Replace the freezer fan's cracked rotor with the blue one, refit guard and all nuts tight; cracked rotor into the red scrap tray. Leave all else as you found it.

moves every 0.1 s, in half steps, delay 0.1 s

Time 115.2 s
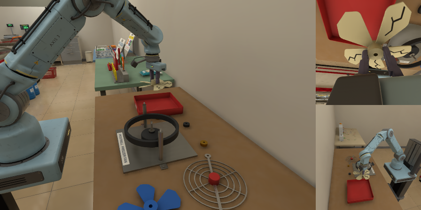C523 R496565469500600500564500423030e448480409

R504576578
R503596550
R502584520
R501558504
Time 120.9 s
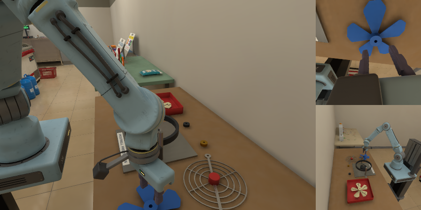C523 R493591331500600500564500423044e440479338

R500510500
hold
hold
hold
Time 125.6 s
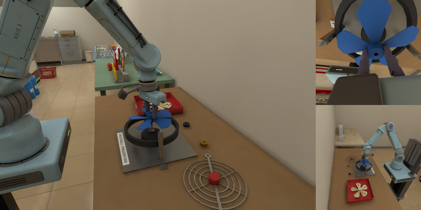C523 R492577403500600500564500423032e441469375

R500510500
R500508500
hold
hold
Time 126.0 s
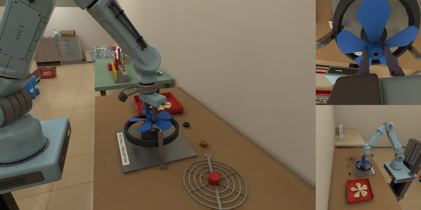C523 R492579403500600500564500423032e442470375

hold
R500512500
R500524500
R500530500
R500540500
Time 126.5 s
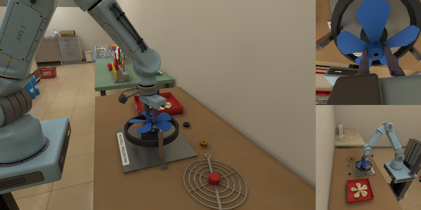C523 R492580403501600500564499423032e443470376

R500534500
R500518500
R500510500
hold
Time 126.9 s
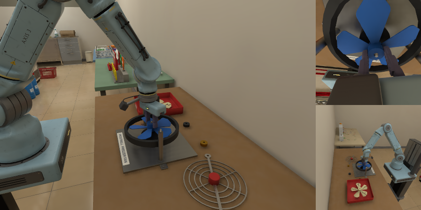C523 R492587403500600500564500423032e447473376

hold
R500500500500500500512
hold
hold
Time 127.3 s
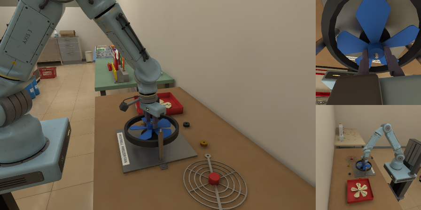C523 R492588403500600500564500423032e447474377

hold
R499488501500500500493
R497470503
R509450513500508500500
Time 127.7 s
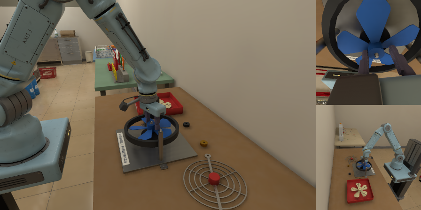C523 R492587403500600500564500423041e447473377

R534436531500520500500
R563446550500530500500
R584474564501534501500
R597498571501536501500e564554542
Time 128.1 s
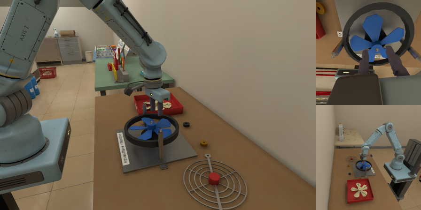C523 R499575409501600500553499415037e444471380

R598504573500536500500e566562548
R595512573500538500500
R591532568500538500500
R574560556500536500500
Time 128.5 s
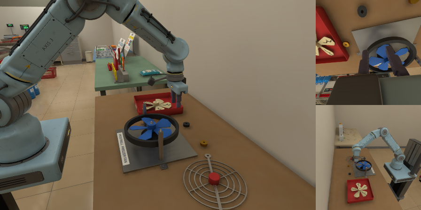C523 R521575425500600500527500404037e458484391

R552586539500534500500
R530590521501526499500
R512574508501514499500
R503544500
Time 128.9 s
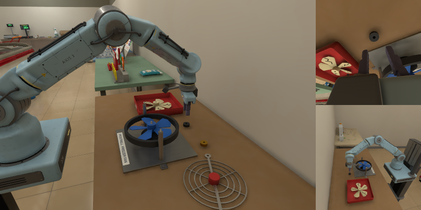C523 R533591434499600500503500400037e469502401

R500520500
hold
hold
hold
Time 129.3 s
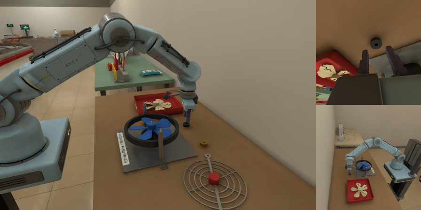C523 R533597434500600500501500400037e471505401

R500500500500502500500
hold
hold
R500512497
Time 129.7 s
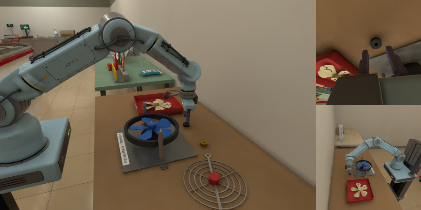C523 R533597434500600500500500400037e471505401

R500526497
R500534497
R500532500
R500524497
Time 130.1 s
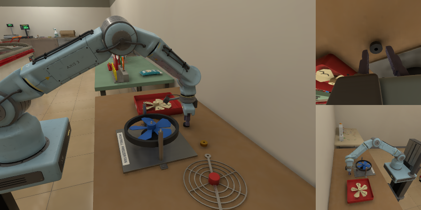C523 R533604434500600500500500400037e473508402

R500514497500500500481
R500504494
R500502494
hold
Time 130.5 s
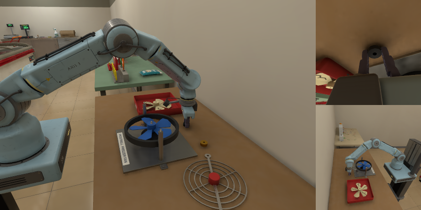C523 R533605433500600500500500400027e473509401

hold
hold
R500478500500498500500
R499452499500494500500
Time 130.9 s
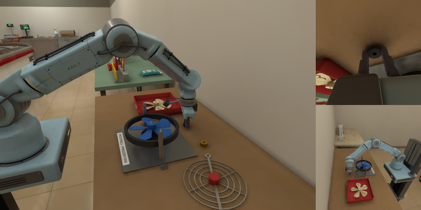C523 R533604433500600500501500400027e473508401

R495418494499470499500
R488398490500446500500
R471390478500432500500e463428452
R452398463500426500500
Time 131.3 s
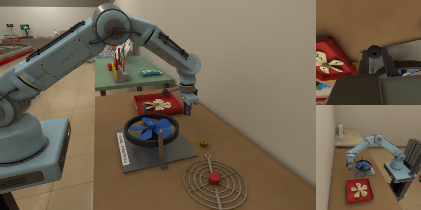C523 R531586431500600500529500404027e469499398

R434422447500424500500
R419448436500424500500
R406474426500424500500
R405492425499426501500
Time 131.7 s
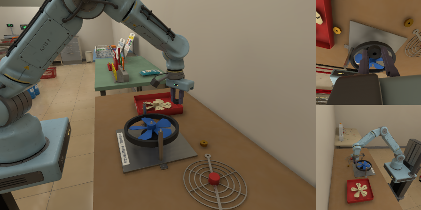C523 R515571419501600500576500435027e456481384

R406502426499426501500
R410506430500432500500
R431510447500458500500
R456514465500482500500
